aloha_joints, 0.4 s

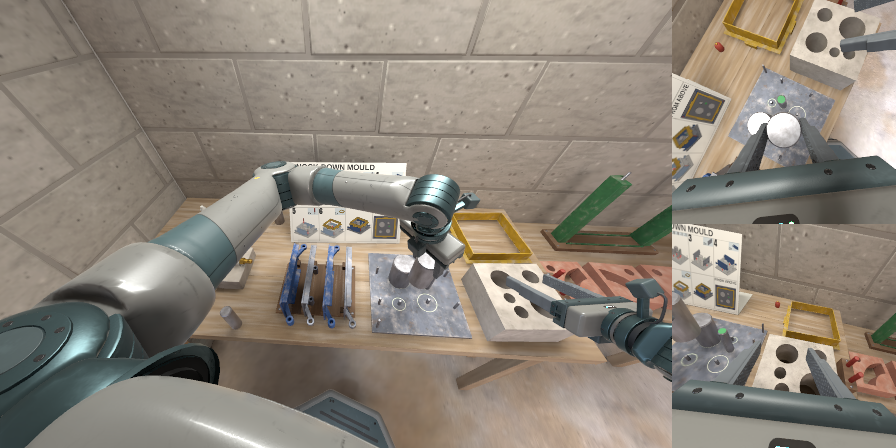R joints 62 80 -85 135 23 -36 -120, 563 -315 987, 74 35 -57, 42 -91 0, 84. L joints 75 14 -78 119 63 -95 -119, 519 -72 1000, 27 -21 -94, -61 -79 0, 58. Torso joints 756. Base. Head 21 46. Camera 131 26 1482, 65 25 -72, 36 -93 0
[1.303, 0.244, -1.355, 2.070, 1.092, -1.658, -2.074, 0.46, 1.080, 1.404, -1.491, 2.354, 0.403, -0.630, -2.092, 0.65, 0.756, 0.000, 0.000, 0.000, 0.372, 0.801]

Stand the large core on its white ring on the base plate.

[1.211, 0.149, -1.453, 1.934, 0.953, -1.547, -2.173, 0.38, 1.082, 1.403, -1.490, 2.357, 0.405, -0.633, -2.093, 0.65, 0.755, 0.000, 0.000, 0.000, 0.372, 0.801]
